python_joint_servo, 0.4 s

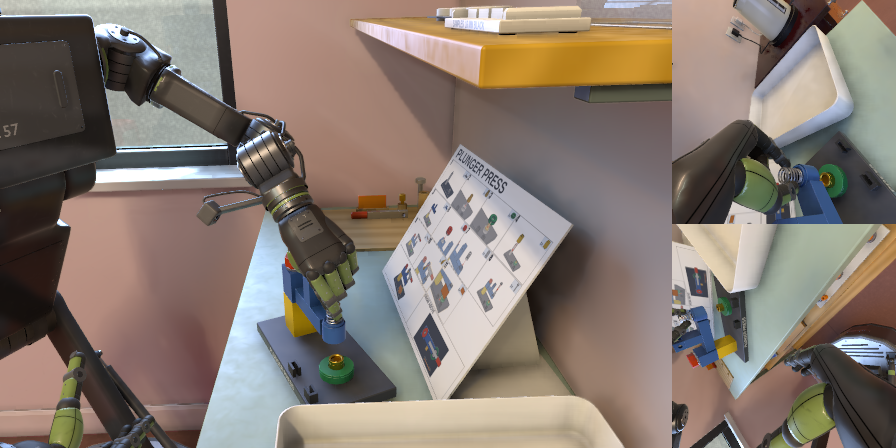R joints 21 32 -12 69 -80 97 -125, 417 -189 101, -41 90 17, 33 32 -89, 96, tips 15 -12 123, 21 106 124, 4 106 125, -13 107 122, -28 104 102. L joints 55 22 -62 91 29 -68 16, 578 49 132, 23 22 -95, -78 63 -4, 8, tips 14 -30 125, 15 -61 126, 7 -45 63, -10 -43 56, -22 -42 51. Torso joints 460. Base. Camera 888 -500 504, -44 82 -37, 88 47 -3
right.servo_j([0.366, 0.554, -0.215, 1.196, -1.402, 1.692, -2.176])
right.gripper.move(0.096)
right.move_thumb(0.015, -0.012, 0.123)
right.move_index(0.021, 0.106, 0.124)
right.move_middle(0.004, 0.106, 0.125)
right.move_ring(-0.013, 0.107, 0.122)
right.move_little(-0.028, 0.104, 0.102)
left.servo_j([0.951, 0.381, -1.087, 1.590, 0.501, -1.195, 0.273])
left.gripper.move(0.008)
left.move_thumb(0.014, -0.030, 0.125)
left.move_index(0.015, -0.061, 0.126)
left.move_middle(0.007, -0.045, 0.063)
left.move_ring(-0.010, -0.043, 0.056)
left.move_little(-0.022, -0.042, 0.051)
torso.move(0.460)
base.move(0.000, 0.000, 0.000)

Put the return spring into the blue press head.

left.gripper.move(0.023)
left.move_thumb(0.015, -0.021, 0.125)
left.move_index(0.014, -0.072, 0.126)
left.move_middle(0.007, -0.046, 0.067)
left.move_ring(-0.010, -0.041, 0.060)
left.move_little(-0.021, -0.039, 0.054)
